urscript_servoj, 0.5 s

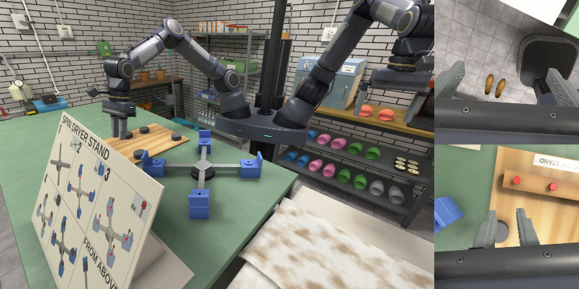R joints 31 40 24 71 -38 56 3, 599 -401 941, 26 -1 -97, -5 -100 0, 25. L joints 0 1 -16 99 -20 75 -13, 361 383 1068, 0 0 -100, 0 -100 0, 110. Torso joints 503. Base. Camera 1032 156 1250, -81 -34 -48, -39 92 2
servoj([0.5448, 0.6925, 0.4196, 1.2472, -0.6589, 0.9688, 0.0496]) # right
rq_move(196) # right
servoj([0.0085, 0.0143, -0.2867, 1.7271, -0.3418, 1.3103, -0.2211]) # left
rq_move(0) # left
set_torso([0.503])
set_base([0.000, 0.000, 0.0000])

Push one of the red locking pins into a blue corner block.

servoj([0.7208, 0.8187, 0.4066, 0.9973, -0.5891, 0.9209, -0.1313]) # right
set_base([0.000, 0.000, 0.0001])
